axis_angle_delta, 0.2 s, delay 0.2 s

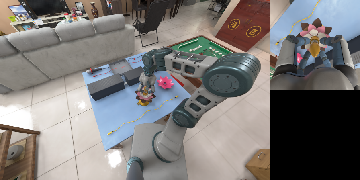R 398 144 203, 0 0 -100, 71 71 0, 50, tips 0 -34 157, 34 0 157, 0 34 157, -34 0 157. Base. Head 8 56. Camera 11 174 746, 55 8 -83, 14 -99 0

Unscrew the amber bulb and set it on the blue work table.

position: 0.0 -0.1 0.0; rotation: 0.00 0.00 -1.00 51.7; gripper: 4.9; thumb: 0.0 0.1 0.0; index: 0.0 0.0 0.0; middle: 0.0 0.1 0.0; ring: -0.1 0.0 0.0
base: 0.0 0.0 0.0
head: -0.1 -0.1
